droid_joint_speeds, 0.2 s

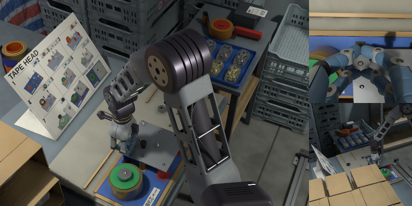R joints 26 21 124 0 34 62, 702 -191 105, 1 0 -100, 4 -100 0, 0, tips 19 -5 146, 18 7 146, -18 5 146, -18 -4 146. Torso joints 334. Base. Camera 232 489 1169, 32 -61 -72, -89 -46 0

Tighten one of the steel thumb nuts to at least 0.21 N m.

[-0.01, 0.01, 0.00, -0.03, 0.00, 2.00, 1.00, 0.000, 0.000, 0.000, 0.000, 0.000, 0.000, 0.000, 0.000, 0.000, 0.000, 0.000, 0.000, 0.000, 0.000, 0.000, 0.00]
